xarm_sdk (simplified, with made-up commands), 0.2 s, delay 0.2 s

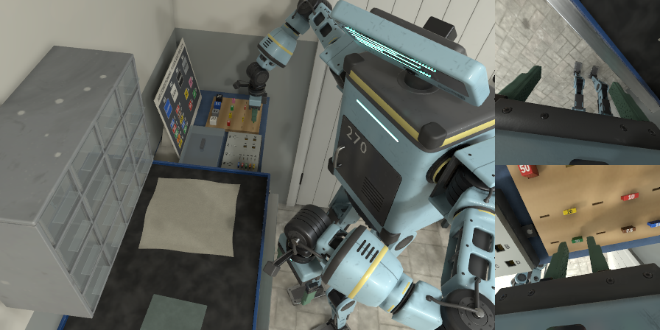R 133 -596 36, 0 0 -100, -50 -87 0, 31. L 415 207 251, 0 0 -100, 0 -100 0, 110. Base. Camera 727 544 1098, -31 -61 -73, -91 41 5
right.set_servo_cartesian([133.3, -596.4, 35.6, -179.8, 0.3, -30.1])
right.set_gripper_position(238)
left.set_servo_cartesian([415.2, 207.5, 251.3, 180.0, 0.0, 0.1])
left.set_gripper_position(850)
base.move(0.0, 0.0, 0.0)

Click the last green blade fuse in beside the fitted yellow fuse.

right.set_servo_cartesian([132.9, -596.6, 27.4, -179.9, 0.2, -30.1])
left.set_servo_cartesian([415.0, 207.5, 251.3, 180.0, 0.0, 0.1])
base.move(-0.1, 0.0, 0.0)
